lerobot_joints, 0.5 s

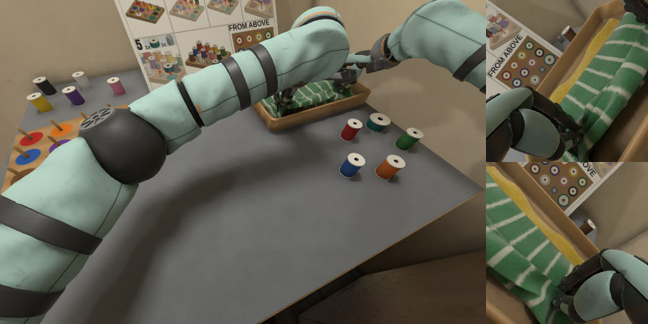R joints 105 68 -67 71 104 -65 27, 765 -264 30, 6 2 -100, 94 34 7, 0, tips 14 37 103, 18 49 106, 5 47 105. L joints 116 12 -58 55 76 -110 106, 703 -100 30, 6 1 -100, -98 -16 -6, 0, tips 13 -39 102, 18 -48 106, 3 -44 103. Torso joints 52. Base. Head 0 28. Camera 306 -2 314, 60 0 -80, 0 -100 0
{"right_j1.pos": 104.7, "right_j2.pos": 67.6, "right_j3.pos": -66.6, "right_j4.pos": 71.3, "right_j5.pos": 104.4, "right_j6.pos": -65.4, "right_j7.pos": 27.5, "right_grip.pos": 0, "right_thumb_x.pos": 14.3, "right_thumb_y.pos": 36.8, "right_thumb_z.pos": 102.6, "right_index_x.pos": 17.8, "right_index_y.pos": 48.8, "right_index_z.pos": 106.0, "right_middle_x.pos": 5.2, "right_middle_y.pos": 47.5, "right_middle_z.pos": 104.7, "left_j1.pos": 115.9, "left_j2.pos": 12.2, "left_j3.pos": -58.2, "left_j4.pos": 55.4, "left_j5.pos": 75.6, "left_j6.pos": -109.9, "left_j7.pos": 106.4, "left_grip.pos": 0, "left_thumb_x.pos": 13.3, "left_thumb_y.pos": -38.5, "left_thumb_z.pos": 102.2, "left_index_x.pos": 18.3, "left_index_y.pos": -47.7, "left_index_z.pos": 105.8, "left_middle_x.pos": 3.1, "left_middle_y.pos": -44.5, "left_middle_z.pos": 103.1, "t1.pos": 52.3, "forward.pos": 0.0, "left.pos": 0.0, "turn_left.pos": 0.0, "pan.pos": 0.0, "tilt.pos": 28.0}

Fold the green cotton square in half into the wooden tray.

{"right_j1.pos": 105.4, "right_j2.pos": 65.5, "right_j3.pos": -66.5, "right_j4.pos": 68.1, "right_j5.pos": 104.5, "right_j6.pos": -65.8, "right_j7.pos": 26.3, "right_grip.pos": 0, "right_thumb_x.pos": 18.5, "right_thumb_y.pos": 67.7, "right_thumb_z.pos": 82.9, "right_index_x.pos": 15.8, "right_index_y.pos": 20.7, "right_index_z.pos": 90.4, "right_middle_x.pos": 4.4, "right_middle_y.pos": 36.1, "right_middle_z.pos": 98.8, "left_j1.pos": 116.4, "left_j2.pos": 12.1, "left_j3.pos": -58.1, "left_j4.pos": 52.9, "left_j5.pos": 74.5, "left_j6.pos": -107.8, "left_j7.pos": 103.7, "left_grip.pos": 0, "left_thumb_x.pos": 18.4, "left_thumb_y.pos": -68.1, "left_thumb_z.pos": 83.0, "left_index_x.pos": 15.4, "left_index_y.pos": -20.5, "left_index_z.pos": 90.4, "left_middle_x.pos": 4.0, "left_middle_y.pos": -36.5, "left_middle_z.pos": 98.5, "t1.pos": 52.3, "forward.pos": 0.1, "left.pos": 0.0, "turn_left.pos": 0.0, "pan.pos": 0.0, "tilt.pos": 28.0}
